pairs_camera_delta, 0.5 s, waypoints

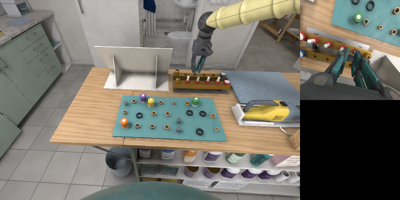R 257 -181 809, 0 70 71, -100 -3 3, 19. Base. Camera 622, 0 -70 -72

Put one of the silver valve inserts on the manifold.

position x=+150 y=-41 z=+68 rotation rx=+0.3 ry=+0.3 rz=-0.2 grip=-19
